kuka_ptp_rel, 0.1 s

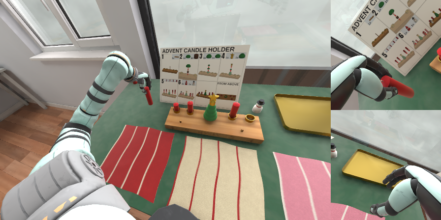R joints 52 56 -9 97 92 -95 63, 611 -276 168, -1 34 -94, 100 3 0, 49, tips 13 8 105, 18 70 105, 3 70 105. L joints 15 64 28 119 93 -117 71, 461 467 165, 0 2 -100, -95 -30 -1, 19, tips 13 -23 104, 18 -54 106, 3 -55 105. Torso joints 158. Base. Head 40 36. Camera 184 57 510, 46 52 -72, 62 -77 -15

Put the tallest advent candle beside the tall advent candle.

R: GRIP(49.8)
L: PTP_REL {A1 0.91, A2 0.71, A3 -1.77, A4 2.60, A5 1.37, A6 0.18, A7 1.66}
L: GRIP(4.3)
